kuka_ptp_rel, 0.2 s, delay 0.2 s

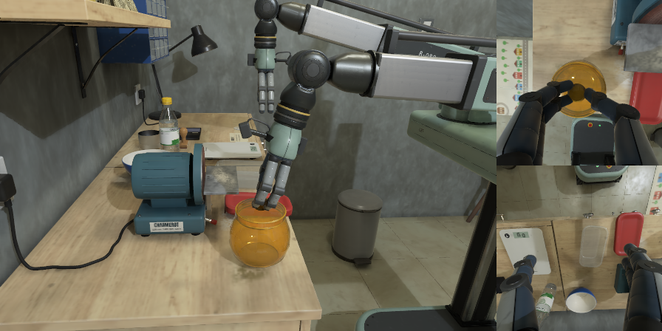R joints 5 104 183 0 -104 -95, 632 -222 235, 0 0 -100, 0 100 0, 126, tips 0 -75 146, 12 74 147, -12 74 147. L joints -2 93 135 -3 -76 92, 676 167 131, 29 5 -95, 1 -100 -5, 14, tips 0 15 144, 12 -17 146, -12 -15 146. Torso joints 642. Camera 748 724 418, -7 -93 -37, -100 7 2

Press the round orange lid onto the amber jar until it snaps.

L: GRIP(15.8)
L: SET_thumb({thumb_x 0.0, thumb_y 30.6, thumb_z 15.5})
L: SET_index({index_x 0.0, index_y -27.3, index_z 11.1})
L: SET_middle({middle_x 0.0, middle_y -25.4, middle_z 10.8})
